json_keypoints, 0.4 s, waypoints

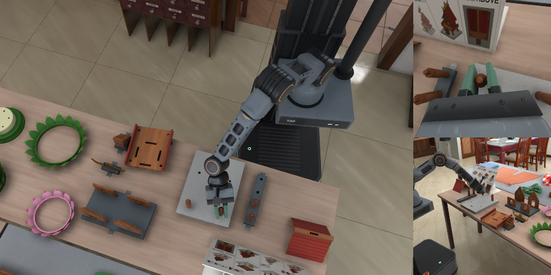R 592 -303 790, 75 16 -65, 21 -98 0, 19. Base. Camera 920 -325 2065, -44 -4 -90, -9 100 0
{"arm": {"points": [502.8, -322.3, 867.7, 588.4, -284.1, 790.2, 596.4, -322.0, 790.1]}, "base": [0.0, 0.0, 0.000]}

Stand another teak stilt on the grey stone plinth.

{"arm": {"points": [503.1, -321.3, 849.7, 590.5, -291.9, 772.2, 594.7, -312.0, 772.1]}}
